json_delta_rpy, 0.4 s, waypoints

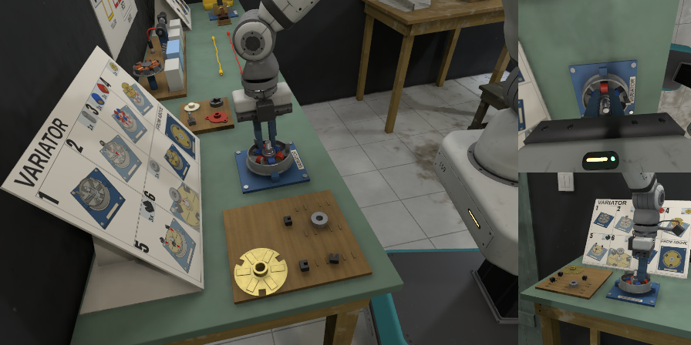R 575 -27 50, -1 0 -100, -97 -22 1, 16. Camera 531 534 451, 9 -75 -66, -100 -4 -9

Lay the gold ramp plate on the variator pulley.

{"arm": {"position": {"x": 0.0, "y": 0.0, "z": 10.0}, "rotation": {"roll": 0.0, "pitch": -0.2, "yaw": 0.1}, "grip": 0.25}}
